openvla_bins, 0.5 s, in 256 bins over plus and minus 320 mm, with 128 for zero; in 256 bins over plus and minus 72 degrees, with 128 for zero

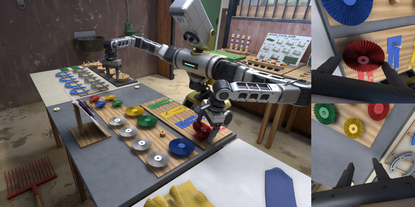R -272 -163 1236, 0 89 45, -97 -10 20, 48. L 213 108 838, -14 75 65, -25 -66 71, 103. Base. Camera 537, 0 -89 -45

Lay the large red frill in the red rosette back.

128 128 128 128 128 128 112 126 125 128 117 140 105 234 128 128 128
